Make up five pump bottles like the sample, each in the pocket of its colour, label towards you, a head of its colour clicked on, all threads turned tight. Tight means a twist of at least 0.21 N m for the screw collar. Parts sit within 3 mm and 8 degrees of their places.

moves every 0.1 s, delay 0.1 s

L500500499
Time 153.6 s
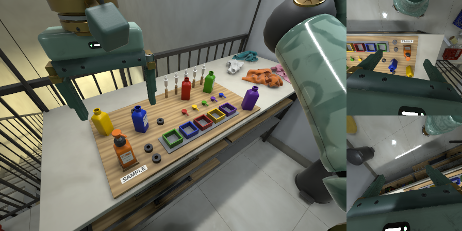C542 R622554308499600500407499464110e552515319 L475544298500600501407500464110e415494257 E479543

B501498501
R500499499 B503491503
B506482506
B508472510
B511463513
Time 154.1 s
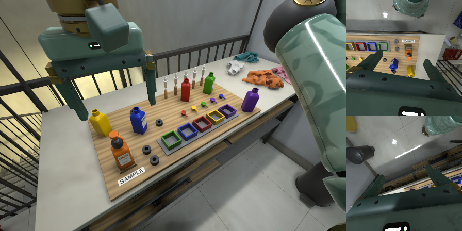C542 R622554308499600501407500464110e552515319 L475544298500600501407500464110e416494257 E479543

B514456515
B517449517
B519444520
L501499501 B520439522
B521435522
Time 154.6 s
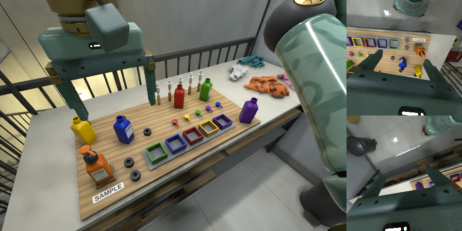C542 R622554308499600500407500464110e552515319 L475544298500600501407500464110e415494257 E479543

B522433523
B522433523
B522433523
B521435523
B520438522
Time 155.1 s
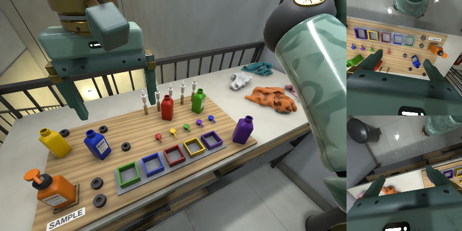C542 R622554308499600500407500464110e550515316 L475544298500600501407500464110e413494255 E479543

B519443520
B517448518
B515455516
B512462513
B509471510
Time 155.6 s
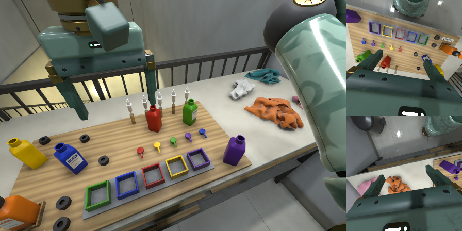C542 R621555308499600500407499464110e551514319 L475544298500600500407500464110e415494256 E479543

B506480507
B503489503
hold
hold
hold
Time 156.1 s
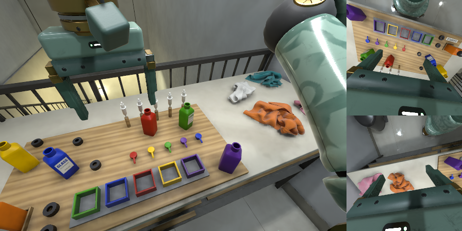C542 R622554308499600500407499464110e552515319 L475544298500600500407500464110e415494257 E479543

hold
hold
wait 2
E502501
E519506
E547515
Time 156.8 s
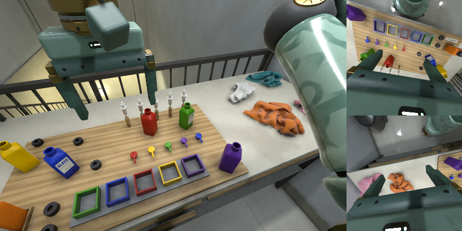C542 R622554307499600500407499464110e552514319 L475544299500600500407500464110e416494257 E480543

E574524
E584528
E571524
hold
hold
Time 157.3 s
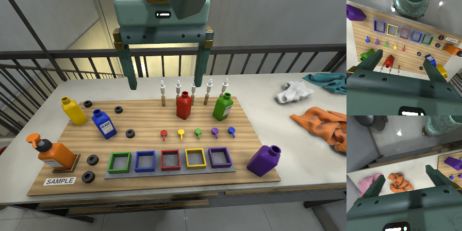C548 R641552266499600501400499495110e578512299 L499542304500600501400500495110e429492283 E498549

hold
hold
hold
hold
hold
L504505509499512500488
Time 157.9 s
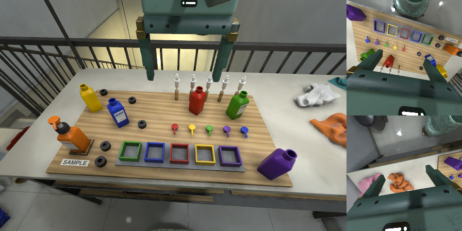C550 R643551256499600501400499502110e583512293 L504541304500600501400500502110e433491288 E502550

L509511519499527500476
L513518529498542501500
L515522534498553501488
L515524537498559501500
L515525538499560502488
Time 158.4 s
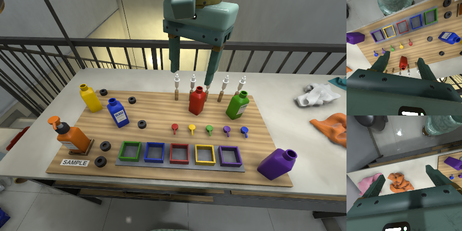C550 R643551256500600501400500502110e583512293 L511550319497600497431500572074e444509299 E502550

L515525537500560502500e534545511
L516526537501560502488e536545506
L515527537501560502500e539545501
L515528536502559503500
L513528532503555503500
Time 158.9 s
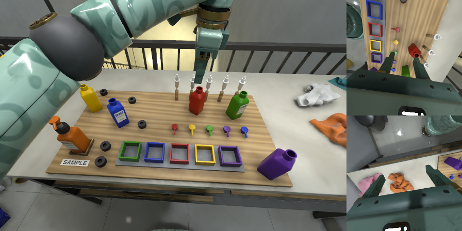C550 R643552256500600501400500502110e583512293 L518563336493600501521501598050e459527302 E502550

L512526528503551502500
L509525523503544501500
L507524516503537501500e506511498
L504517510503526501500e497503502
L502507506502513500500
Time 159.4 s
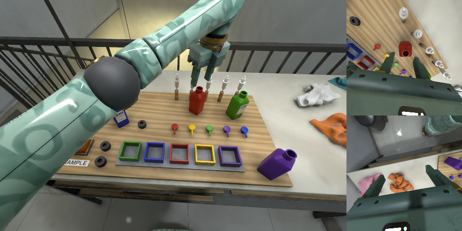C550 R643551256500600501400500502110e583512293 L523577349494599510587501549050e472540298 E502550

hold
hold
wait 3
L500499499
L500498499
hold
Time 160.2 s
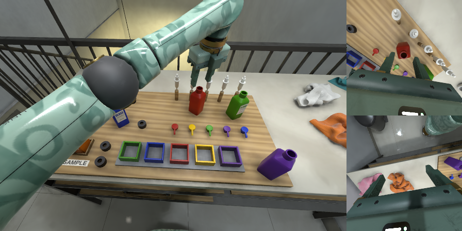C550 R643551256499600501400499502110e583512293 L523577349494599511588500547050e472540298 E502550

hold
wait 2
R498499495498501500500
R496498487495504501500
R493497479492507502500e506508501
R489494471489509503500e508513502
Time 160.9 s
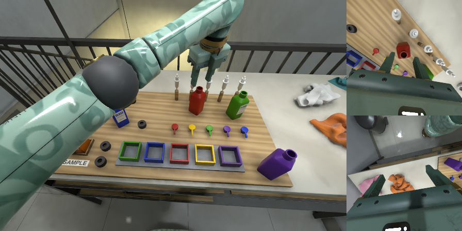C550 R642551254499600497400499505110e583512293 L523577349494599511588500547050e472540298 E502550

R484491465486512503500e509518503
R479487460483515504500e511519502
R473482457480519505500e512522502 L499500499
R466476457477522505500e514526501
R458470460475525504500e515529500
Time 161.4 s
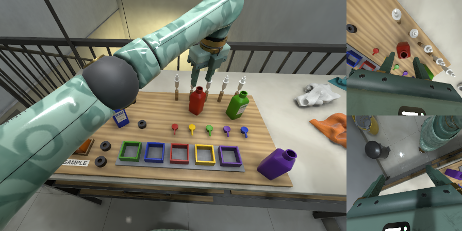C550 R633546235489595472404498529110e588521294 L523577349494599511588500547050e472540298 E502550

R450465466474528503500e516532498 L500499499
R442462476473532502500e517534496
R436460488472535501500e519537493
R431462503472537499500e519537490
R428467518472540496500e519536488
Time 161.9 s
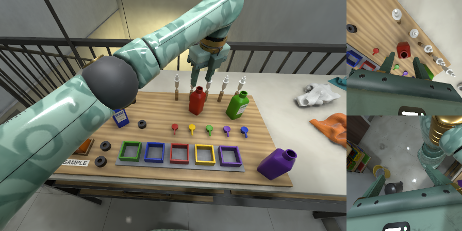C550 R606527220463574444432519571110e596537293 L523577349494599511588500547050e472541298 E502550

R427474531473543492500e519532486
R430481538479541488500e520517485
R439487535490532485500e519494487
R449494528499524483500e518479489
R456500525503520482500e518472488
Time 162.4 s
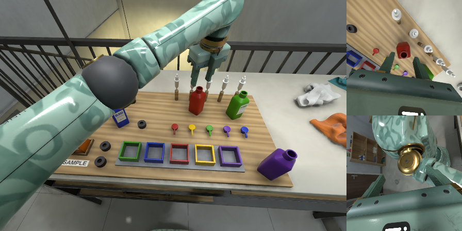C550 R571515235438563453494556583110e606547287 L523577349494599511588500547050e471540298 E502550

R462507527504519482500e517472486
R468513530505518482500e517475485
R475517533505518483500e517476482
R482520534505518483500e517478481
R490523534505518484500e516481480
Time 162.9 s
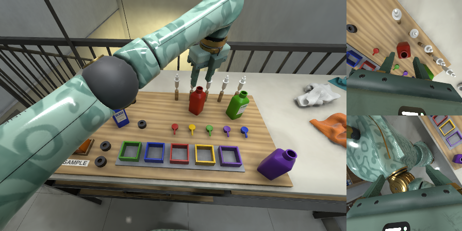C550 R552519250452584476539545581110e614533280 L523577349494599511588500547050e472540298 E502550

R497525532505517485500e515485480
R503525531504515485500e514487481
R509525529504514486500e513488480
R513524527504513487500e514491480
R516523523503512488500e511491482
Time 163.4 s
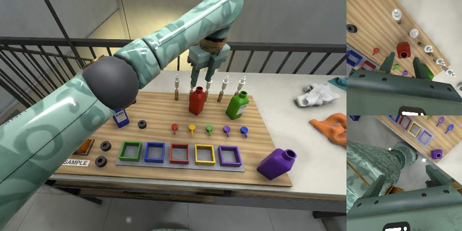C550 R552534268475597494572522566110e622525269 L523578349494599511588500547050e472541298 E502550

R518521520502511489500e509493482
R519519516502509490500e508495484
R518517513502508491500e508496485
R517515510501507492500e507497487
R515513508501506494500e506498488
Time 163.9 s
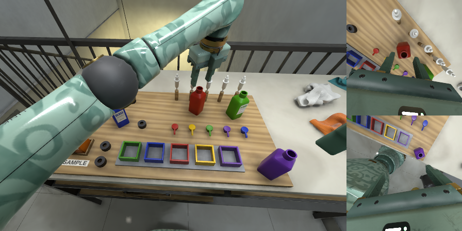C550 R560544277491600499584508554110e626523262 L523577349494599511588500547050e472540298 E502550

R513511506501504495500
R510508504500503496500
R507505502500502497500
R503502501
R501501500
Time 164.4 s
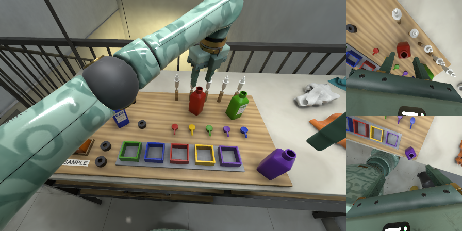C550 R566550280500600500588500547110e628523258 L523578349494599511588500547050e472541298 E502550

R500500499
R500500499500501500500
hold
R500499499500500500500 L500502499
L500512499
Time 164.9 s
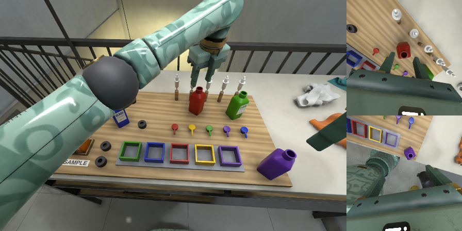C550 R566550280500600500589500546110e628523258 L523577349494599511588500547050e472541298 E502550

R499499500 L500523499500499500487
L500523499
L500515499
L500507499
L500502500501500500483
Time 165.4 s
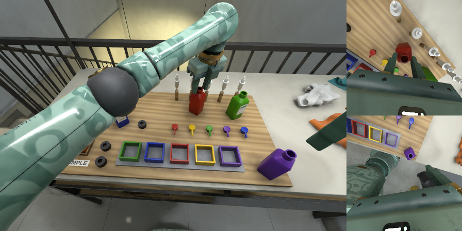C550 R566550281500600500589500547110e628523258 L523586349494599511588500547037e471546298 E502550

R500500499 L500500500
hold
hold
L500498499
L500493499
L499487498500503500500
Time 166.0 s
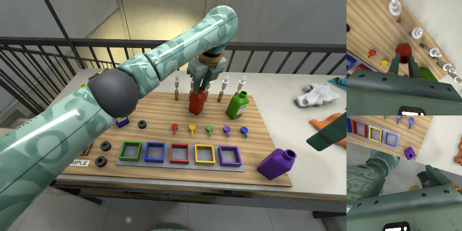C550 R566550280500600500589500547110e628523258 L523586349494599512588500547023e470546298 E502550

L497481490500520500500
L493477481500538500500e470503512
L488479468499551500500e458505514
R499500502500500500485 L484483457499558501500e455505512
R499503515 L482487451499561501500e456503509
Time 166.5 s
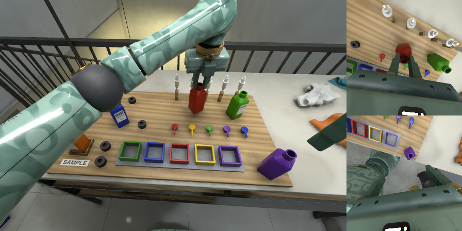C550 R566549280500600500589500547110e628523258 L521577341500599514600499502023e459547302 E502550

R498508530500500500485 L482490449499561501500e460502505
R496514546 L482493449498562501500e465500503
R495518556501500500485 L481495448498562501500e469498502
R496520561 L480498447499562501500e472498501
R496521562501500500485 L481500449499561501500e476497500
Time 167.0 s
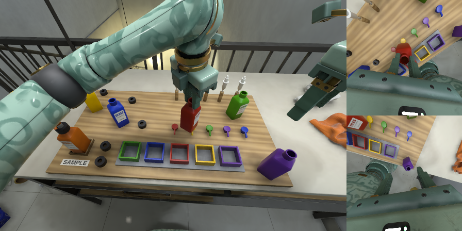C550 R565555298499600499589501546065e624524266 L512572316511599507547501412023e439548305 E502550

R496522561 L484503458499556501500e484501499
R496524560 L489506469499548501500e491505499
R496527559 L494505483499529500500e496505499
R496529555 L498502493499511500500
R497529542
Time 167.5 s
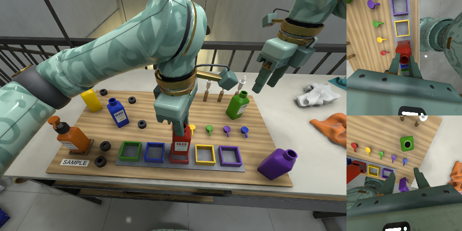C550 R563567330499600499589501546050e612528281 L505574297512599497462501408023e432549304 E502550

R498526526
R499516512 L500499499500500500500
hold
hold
hold
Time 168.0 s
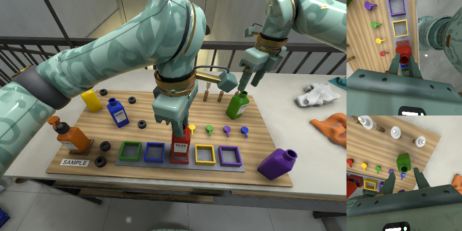C550 R562577343499600500589501546050e606533287 L505574297512599496460501408023e432549304 E502550

R500500500 L500500500
hold
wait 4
R500498499
hold
hold
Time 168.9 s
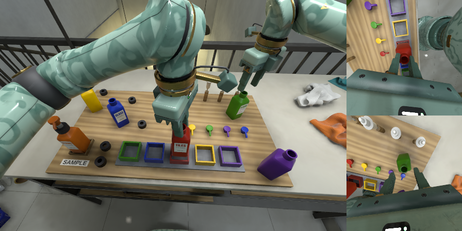C550 R562577343499600500589501546050e606533287 L505574297512599496460501408023e432549304 E502550

hold
L500506499
L500513499
R499500499 L500519499
R499502499 L500520499
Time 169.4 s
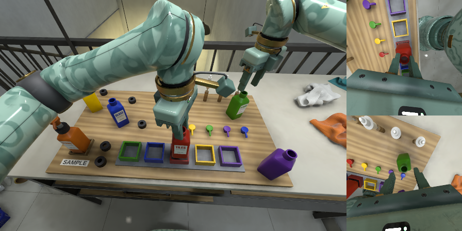C550 R562577343499600500589501546050e606532287 L505578297512599496460501408023e432551304 E502550

R500513499 L500517499
R500523500500499500487 L500511499
R500523500 L500506500
R500515499 L500502500500500500518
R500506499
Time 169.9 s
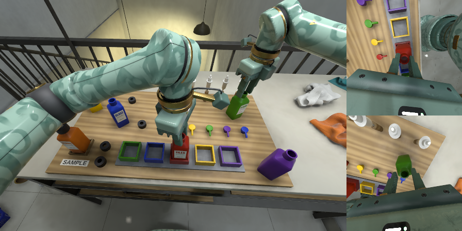C550 R561585343499600500588501547037e606537287 L505584297512599496460501408023e431558303 E502550

hold
hold
R500500500500500500483
L500498499
L500496499500499500500
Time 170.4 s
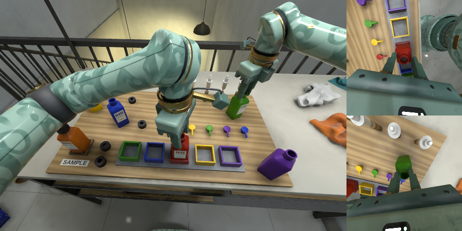C550 R562586343499600500588501547024e606538287 L505584297512599496460501408041e432558303 E502550

L500488500500493500500
R500499499 L497481502500484501500
R500494499 L484478510500474501500
R498487498500501500500 L470480519500467501503
R488478495500502500500 L457485526500463502500
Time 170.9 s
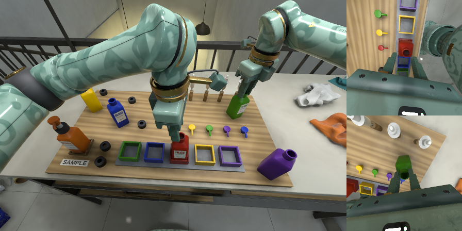C550 R561585343499600500588501547024e606537287 L500577300511599499487501401041e428549304 E502550

R477473490500503500500 L451490530500462502500e454482489
R462474483500505500500 L448494531500463502500e455488485
R450479477500507500500 L448496532499463502500
R443485474500508500500 L447497532499463502500
R441490473500508500500 L447498532499463502503
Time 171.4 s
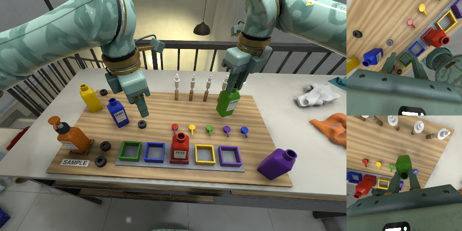C550 R544574335499600500592501539024e601532290 L475573316507600504553500415044e405540298 E502550

R441493473500508501500 L448500531499463502500
R442494473500508501500 L449500531499463502500
R442496473499508501500 L448501531499463502500
R441497473499508500500 L448501531499463501503
R441499473500508500500 L448502531498463501500
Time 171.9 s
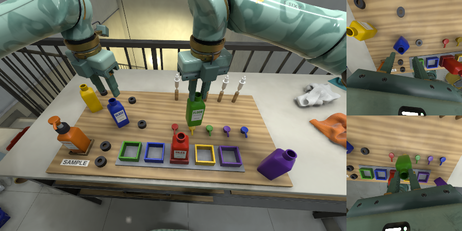C550 R513570321499600500597501525024e583531298 L447573332502600504595499468050e390536288 E502550

R441499474500508501500 L449504530498463501500
R442501474500507501500 L449505530499463501500
R442502473500507501500e445507501 L451506530499464501500
R442503473500508501500e444508497 L460507525499470500500
R444505474500508501500e445507493 L472508518500479500500
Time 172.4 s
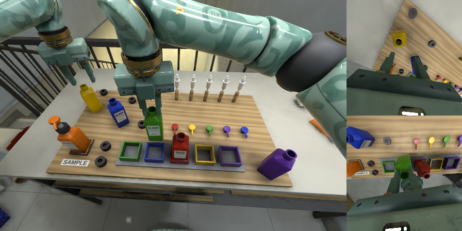C550 R482571307499600499599501511024e555533302 L420576348500600501594500534050e386535285 E502550

R454507479501506500500 L486506509500489501500
R466508485501504501500 L496502503
R483505492500503501500
R495502497
hold
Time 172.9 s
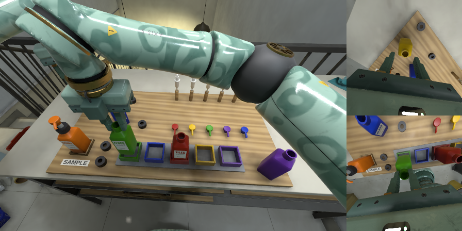C550 R464574298499600499600501501024e535536298 L415578352500600500588500547050e387536285 E502550

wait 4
R501499500
hold
hold
R500500500
L500499499
R500501500
R501506500
R501513500 L500501500
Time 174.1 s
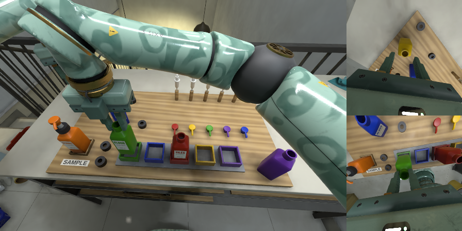C550 R464575299499600499600501502024e535536298 L415578352500600500588500547050e387536285 E502550

R501518500 L501512500
R500520499 L501522500500500500487
R500517499 L501522500
R500511499 L501514500
R500505499 L501506499
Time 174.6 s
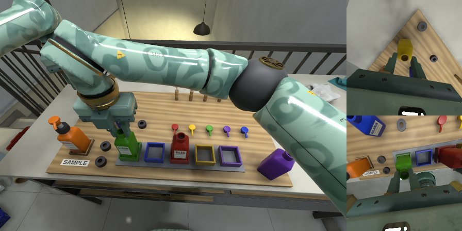C550 R465583299499600499600501502024e536542298 L415585352500600500588500547037e387539285 E502550

R500501499500500500518 L500502499501500500483
hold
R500500500
hold
L500500500500500500496
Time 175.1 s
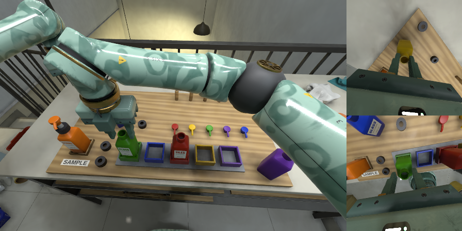C550 R465585299499600499600501501042e536543298 L415587352500600501588500547023e386541285 E502550

R500499499
R500496499 L500499499
R500488499 L500493499
R502480501 L500485499
R514473508 L500475499
R528472516500501500500 L503468499500501500500
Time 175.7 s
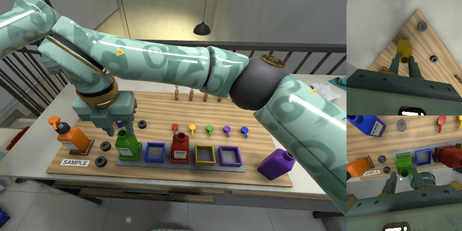C550 R465579300499600499600501502042e537537299 L415583352500600501588500547023e387538285 E502550

R541477524e537488508 L512459495500505500500
R550484529500501500497 L523453488500512500500
R554490532 L534454481499519500500
R555493533500501499500 L543460477499525500500
R554496532 L548466475499527500500
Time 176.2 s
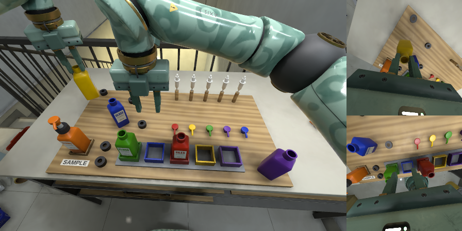C550 R486570312498600500600502500039e555533302 L423563347500600501595500532023e389528286 E502550

R554497533 L550470474500528500500
R554499533500501500500 L552474472500528500500
R554500533e537500493 L554477472499528499500e521479508
R554501532e533500492 L555480471499528499500e525478508
R554501532500501499497e529499491 L555483471499528500500e528481509
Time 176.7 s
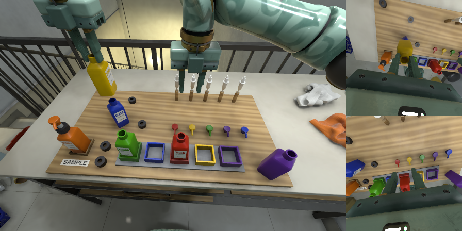C550 R517569332498600499600502499039e581531298 L452547333500600501598500478023e400515290 E502550

R554501532 L556486470500528500500
R554503532 L556488470500528499500
R554504533501501500500 L557492470500528499500
R554505533 L557495471499528500500
R554506532 L556500471499527500500
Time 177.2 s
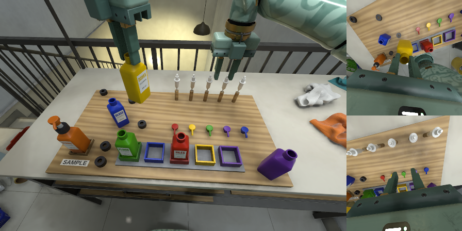C550 R543571347498600499600502498036e590530295 L479541319500600501578501437023e414510295 E502550

R552508531501501499500 L556505470500527499500
R542509526 L555512471500528499500
R529509519 L553518472500528499500
R515506510 L549528474500527499500
L543538477500527499500e540530506
